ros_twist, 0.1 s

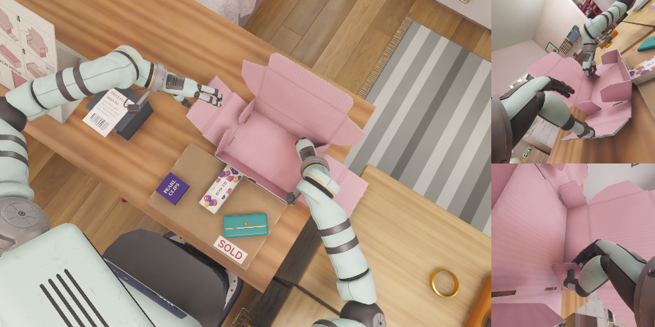R 561 -135 39, 37 -18 -91, 60 79 9, 0, tips 14 31 90, 16 42 91, 5 38 52. L 499 150 126, 19 -38 -90, -39 82 -43, 73, tips 13 4 105, 18 -82 106, 4 -83 105. Base. Camera 227 -118 976, 23 11 -97, 53 -85 2

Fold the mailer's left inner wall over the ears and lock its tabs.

right_twist: {linear: {x: 0.000, y: 0.000, z: 0.000}, angular: {x: 0.00, y: 0.00, z: 0.00}}
right_gripper: {position: 0.000}
right_thumb: {thumb_x: 0.000, thumb_y: 0.000, thumb_z: 0.000}
right_index: {index_x: 0.000, index_y: 0.000, index_z: 0.000}
right_middle: {middle_x: 0.000, middle_y: 0.000, middle_z: 0.000}
left_twist: {linear: {x: -0.007, y: -0.038, z: -0.103}, angular: {x: -0.42, y: -0.23, z: 0.27}}
left_gripper: {position: 0.074}
left_thumb: {thumb_x: 0.000, thumb_y: 0.000, thumb_z: 0.000}
left_index: {index_x: 0.000, index_y: 0.000, index_z: 0.000}
left_middle: {middle_x: 0.000, middle_y: 0.000, middle_z: 0.000}
cmd_vel: {linear: {x: 0.000, y: 0.000}, angular: {z: 0.00}}
